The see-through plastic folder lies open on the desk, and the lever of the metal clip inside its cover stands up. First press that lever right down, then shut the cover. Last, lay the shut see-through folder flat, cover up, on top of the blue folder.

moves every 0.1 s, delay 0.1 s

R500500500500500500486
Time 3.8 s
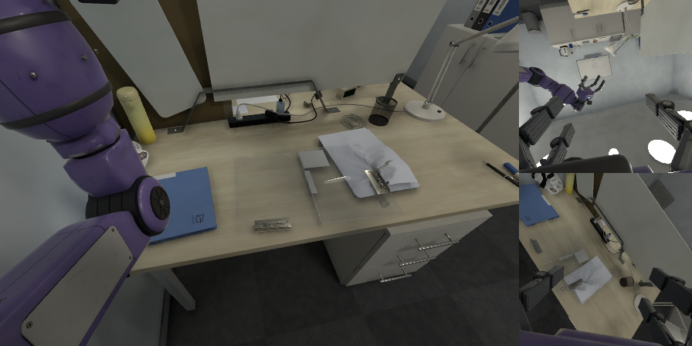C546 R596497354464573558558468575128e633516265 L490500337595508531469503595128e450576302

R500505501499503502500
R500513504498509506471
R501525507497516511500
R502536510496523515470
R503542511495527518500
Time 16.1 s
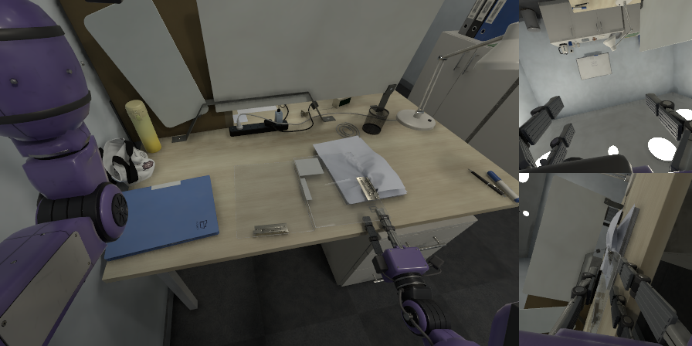C546 R590643340497499600510599501030e596612200 L489501341595509531469503595128e432577300

hold
hold
hold
hold
hold
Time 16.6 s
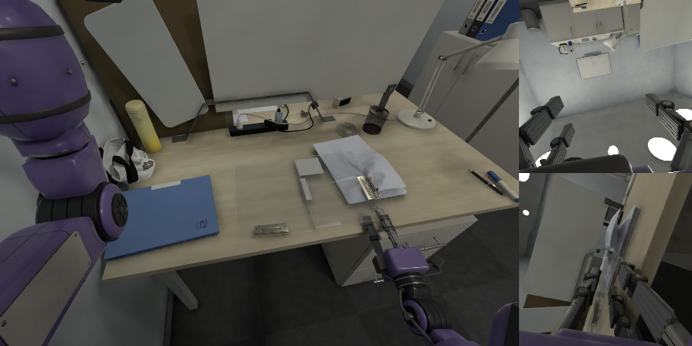C546 R590642340497499600511599501017e596612200 L489501341595509531469503595128e432577300

hold
hold
hold
R499496500500500497500
R499490500500500493500
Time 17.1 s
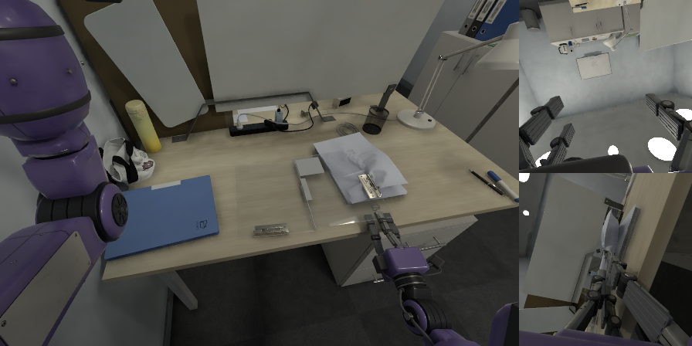C546 R590642340497499600510599501001e596612200 L489501341595509531469503595128e432577300

R497483499501500489500
R495477499502500486500e493500492
R492475499502500484500e491501493
R490475499502500484500e490502493
R490478499502500485500e490503494
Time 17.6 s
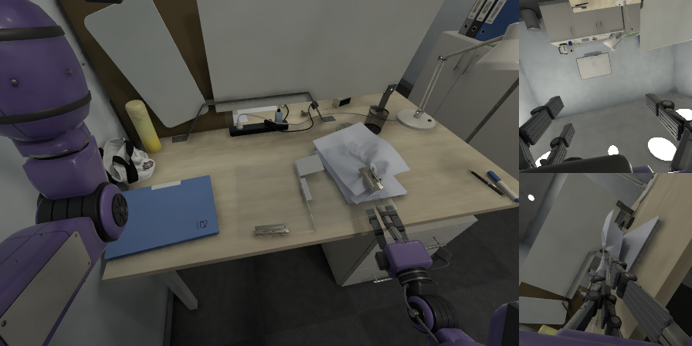C546 R588633340497498600531595503001e592613196 L489501341595509531469503595128e432577300

R491481499502500487500e490503496
R494488500502500492500
R497495500501500496500
hold
hold
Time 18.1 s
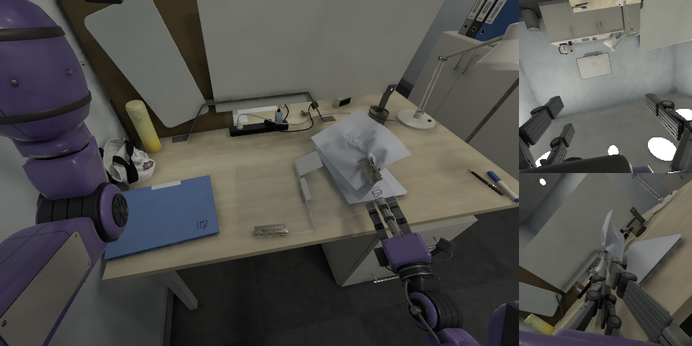C546 R584624339496497600548587505001e588614194 L489501341595509531469503595128e432577300

hold
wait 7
R504507501500500504500 L501507502501500502496
R508515501499500510500 L502515504502500505488
R510522501499500514500 L503524507503501507500
R510525501498500515500 L503531509504501509479
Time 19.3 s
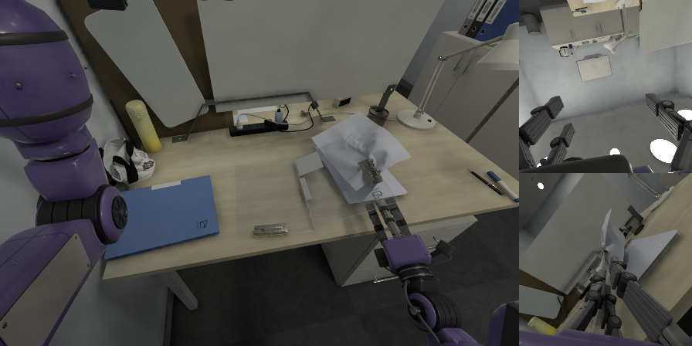C546 R585628339497497600541591504001e591613195 L490504342594512531469500595126e431578299

R509526501498500516500 L503536510505501512500
R507525501498500515524 L504539511505501513488
R505520500498500512500 L504541511505501513500e497511493
R503515500498499508500 L504541511506501513486
R501508500499499505500 L504541511506501513500
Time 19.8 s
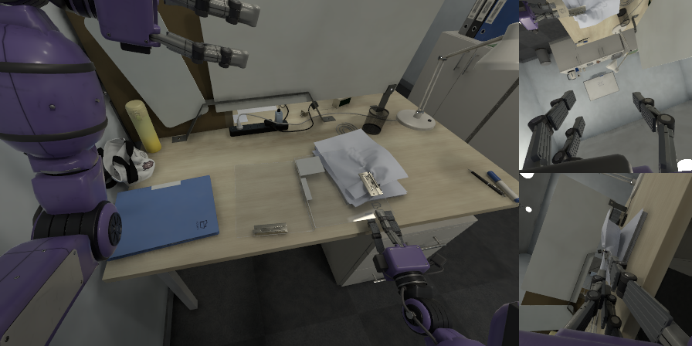C546 R590641340498498600514599502001e599611200 L492524348591529531472485595095e429584295

R500504500499500503500 L504541511505501514486
R500502500498500504500 L504541511505501514500
R500502498496500506500 L504540511506501513487
R502501490496500505500 L504540512505501513500
R502500482496500502500 L504540512505501513487
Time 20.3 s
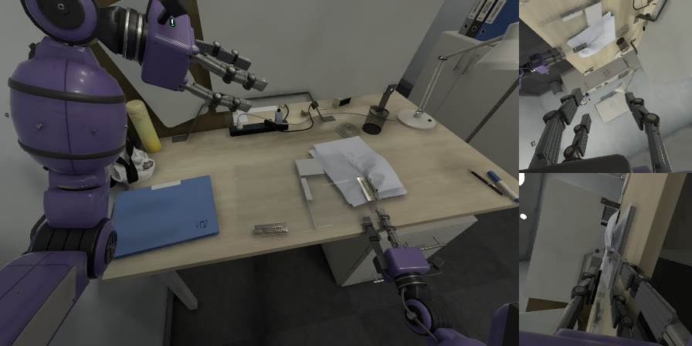C546 R590643339497502600504600499030e600610200 L494547354582547533480468593066e426589291

R502498477495500500500 L504540511506501513500
R502493478494500499500 L504540511506501513487
R503478489492500500500 L504540511505500513500
R503464503490499501500e457518486 L503541511505500514487
R504460515489499501500e450531508 L503539511506501513500
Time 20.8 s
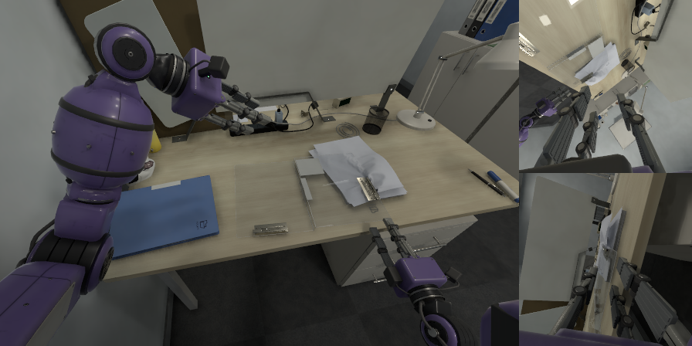C546 R591639330497513599503599487030e595607188 L496569360569562538492455589044e424592288

R508466522487500501500 L504538511506501512494
R510479532487502501500 L504539512505501513500
R511491542487504501500 L505540512505501513500
R511496548486504501500e505519571 L504540512506501513500
R511496549486504500500e514510572 L504541511506501513500
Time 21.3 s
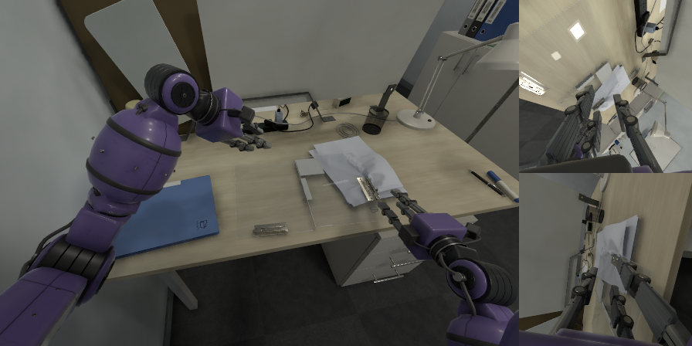C546 R596624344498535594500594465030e579623207 L498591367553573543506446584030e425595286

R511496548487504500500e515503571 L504539511506501513500
R511496547487504500500e515496570 L504540511506501513500
R511495547487504500500e515490570 L504540511506501513500
R511496547486504500500e513484569 L504540511505500513500
R511499547487505500500e509480566 L504540511505500511500
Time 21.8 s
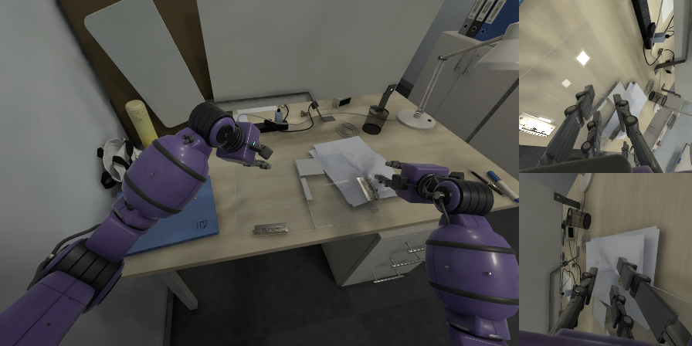C546 R602622371504557582496582443030e587623246 L501613373534579551523440577030e428598284

R510503546488505500500e511475559 L504538511504501509500
R509512544488506501500e520469550 L503536510502500505500
R509517542489507501500e524463544 L504529509
R509517534492506501500e518467535 L504523506
R507512524494504501500e510475525 L502515504
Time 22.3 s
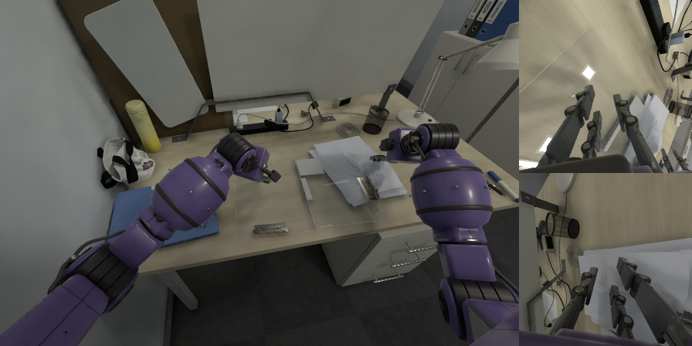C546 R607626396510575565488566426030e596608277 L503633379523580555531440574030e433601283

R503507512e505487513 L501508501
L500503500
hold
R499501500500500500500
hold
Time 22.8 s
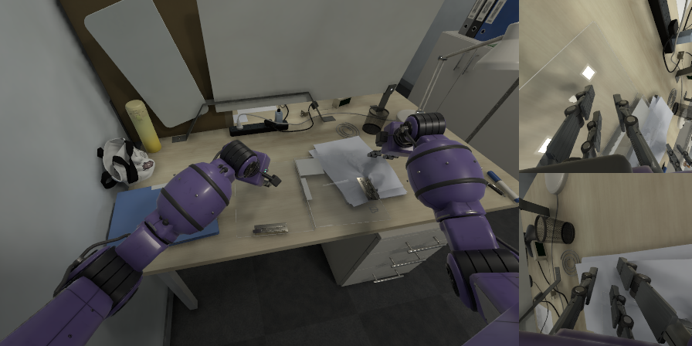C546 R609629403512579561485562423030e598601284 L503638380524580555531440574030e434602283

hold
hold
hold
R496513495e508501492 L501506501
R491525491e514500485 L501512502
R493527493e512499488 L501515501
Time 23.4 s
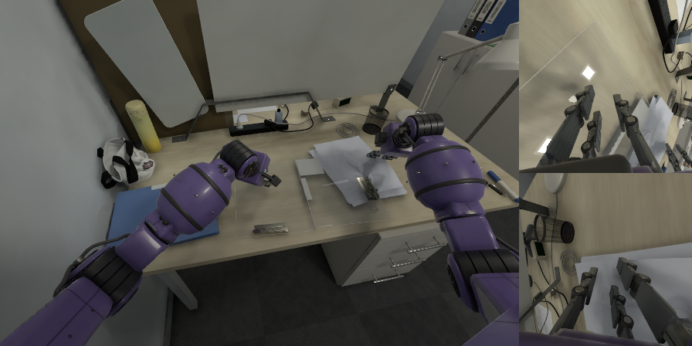C546 R609631402512579560484562423030e600601283 L503638380524580555531440574030e435602283

R497520498e505499494 L500513501
R500516499 L499513500
R500511500 L499511499
R500507500 L497508495
L495506491
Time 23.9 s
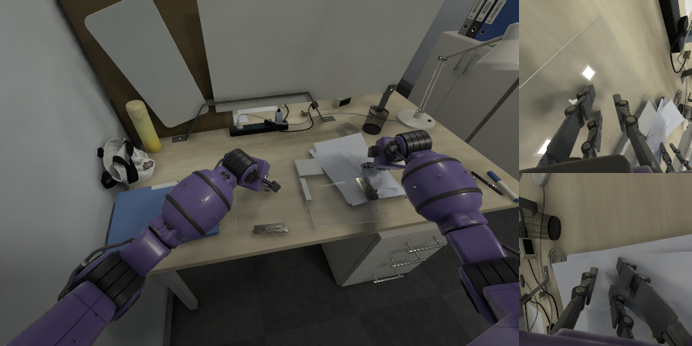C546 R607641401512579561484562423029e602601280 L503645381524580556531439573029e436604282

L492504486
L490503481
R501503500 L488502478
L488501477
L488501477
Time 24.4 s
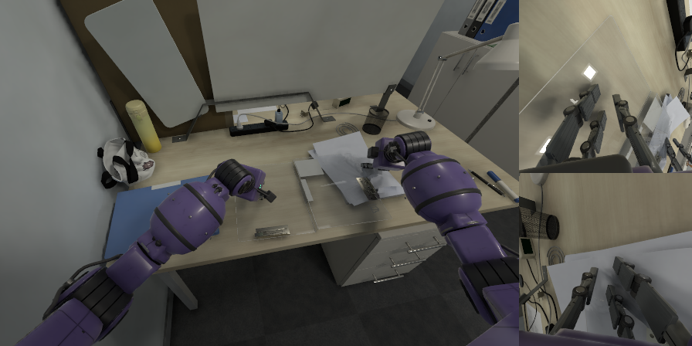C546 R607641400512579561484562423029e602602279 L499646372524579556531439573028e430608275

L488502477e482505484
L488502478
L488502478
L490501481
L492501484
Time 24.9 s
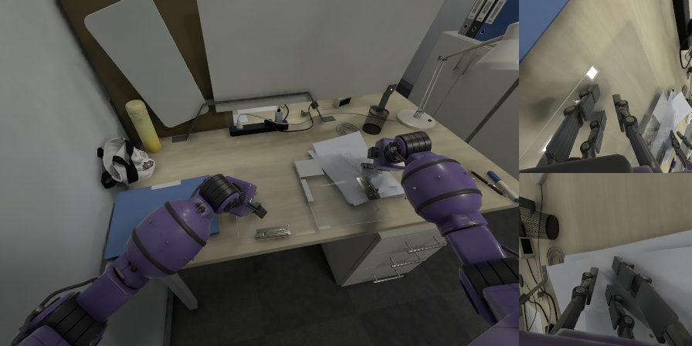C546 R607642400512579561484562423029e602602279 L493646360524579556531439573028e421611265

L495502491
hold
hold
L500501500
hold
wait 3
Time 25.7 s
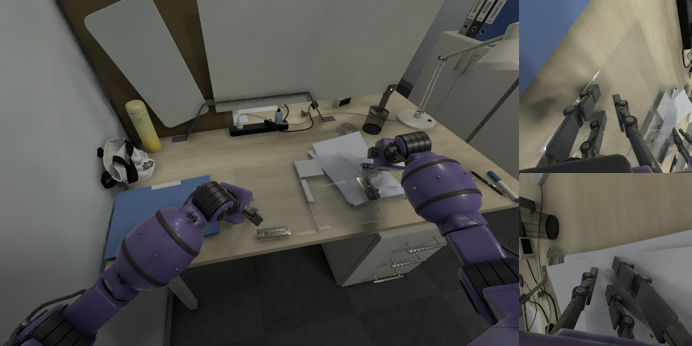C546 R607642400512579561484562423029e602602279 L491646356524580556531440573028e418612262

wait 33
R501500501500500500470 L500499500500500500470
R501493501 L500492500
R501485497 L502486502500501500500
R500484480498500500500 L513487511499506501500
R499491463496500500500 L526495520497511502500e514484533
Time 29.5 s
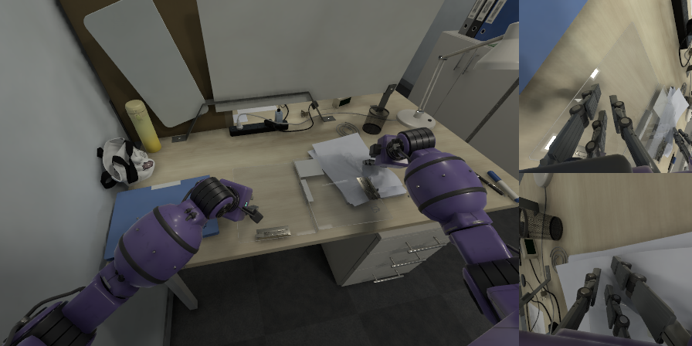C546 R607637398512579560484562423011e603601279 L492642356525580555532440573008e418611262

R501502466495500501500 L532502526496513502500
R503511479496500501500 L530507527496511502500
R502516491497500501500 L520512519497507502500
R500518497 L509515508
R500516499 L502515501
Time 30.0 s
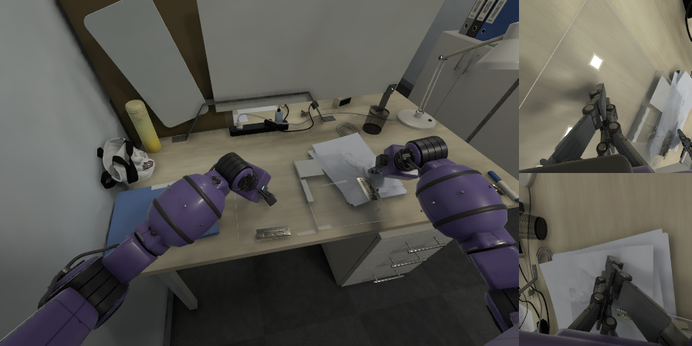C546 R607641386511583555484556419000e608603269 L505645368530584545547446570000e429604279

R500514499 L500513500
R500511499 L500508500
hold
hold
hold
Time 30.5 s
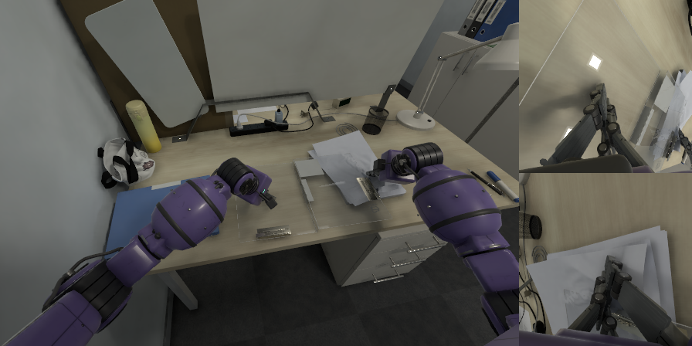C546 R607644386511582556484557419000e607604269 L506648368531583546547445569000e430605278

L499507500
hold
hold
hold
hold
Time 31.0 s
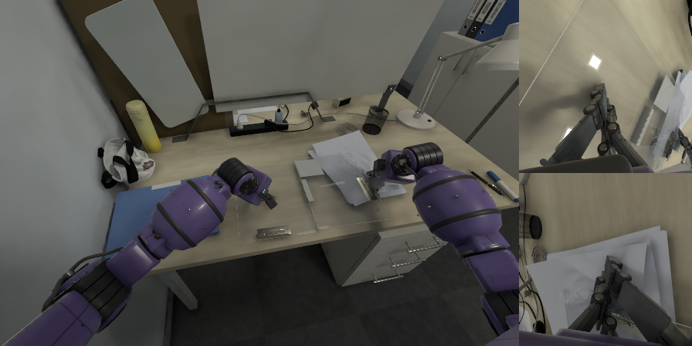C546 R607644386511582556484557419000e607604269 L506648368531583546547445569000e430605278

hold
hold
hold
hold
hold
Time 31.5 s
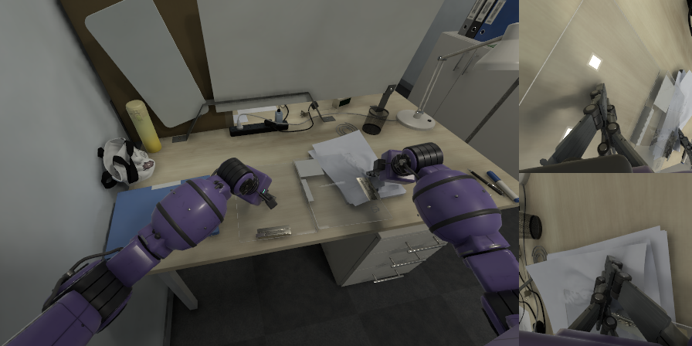C546 R607644386511582556484557419000e607604269 L506648368531583546547445569000e430605278

R501507501 L498509500
R501509501 L497511499
L495511498
L491511497
L488511496
